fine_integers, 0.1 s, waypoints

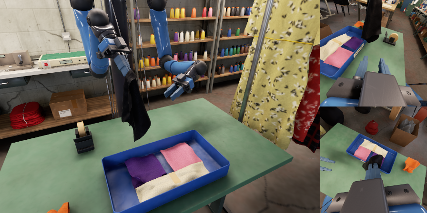R 621 -146 349, 64 23 -73, 56 -80 24, 2. L 559 62 185, 24 -88 -41, -97 -26 0, 34. Base. Camera 1226 -292 548, -79 36 -49, 42 91 -1
62057,-14572,34857,27431,10041,11479,185,55913,6233,18474,17458,-13329,11258,3400,0,0,0

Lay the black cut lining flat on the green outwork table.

62003,-14552,34772,26737,10687,11247,287,55963,6293,18375,17514,-13310,11251,3400,22,-36,0
